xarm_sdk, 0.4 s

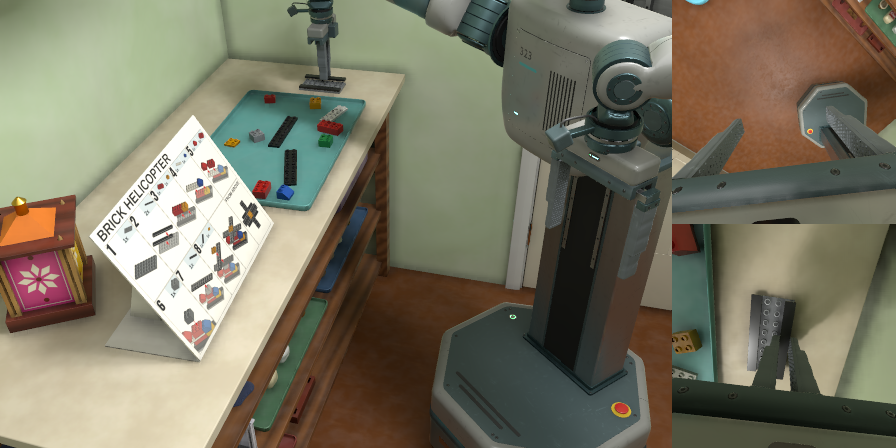R 125 -880 833, -1 0 -100, -75 -66 0, 15. L 380 356 1106, 0 0 -100, 0 -100 0, 128. Base. Camera 1078 884 1757, -38 -71 -60, -86 51 -5
right.set_servo_cartesian([124.9, -880.5, 833.0, 179.8, 0.3, -48.6])
right.set_gripper_position(99)
left.set_servo_cartesian([380.5, 356.1, 1106.2, 180.0, 0.1, 0.1])
left.set_gripper_position(850)
base.move(0.0, 0.0, 0.0)

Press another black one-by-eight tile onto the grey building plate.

right.set_servo_cartesian([126.4, -881.9, 829.1, 180.2, 0.0, -48.1])
right.set_gripper_position(0)
left.set_servo_cartesian([380.4, 356.2, 1106.2, 179.9, 0.0, 0.1])
base.move(0.1, 0.0, 0.0)
